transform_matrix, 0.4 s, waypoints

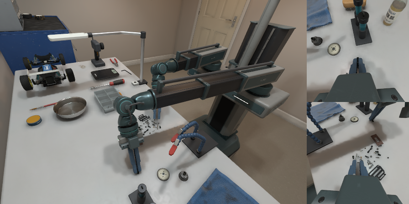R 659 8 780, 33 54 -77, 79 -61 -8, 10. L 866 181 757, 5 49 -87, 99 -12 -1, 4. Camera 1006 419 1277, -49 -63 -61, -83 56 9
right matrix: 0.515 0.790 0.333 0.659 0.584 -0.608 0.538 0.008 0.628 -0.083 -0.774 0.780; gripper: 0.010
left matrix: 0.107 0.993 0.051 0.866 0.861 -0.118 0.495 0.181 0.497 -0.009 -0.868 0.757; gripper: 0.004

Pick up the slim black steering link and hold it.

right matrix: 0.515 0.790 0.334 0.659 0.583 -0.608 0.539 0.008 0.629 -0.083 -0.773 0.780
left matrix: 0.223 0.968 0.118 0.854 0.741 -0.247 0.625 0.175 0.634 -0.052 -0.772 0.781; gripper: 0.000
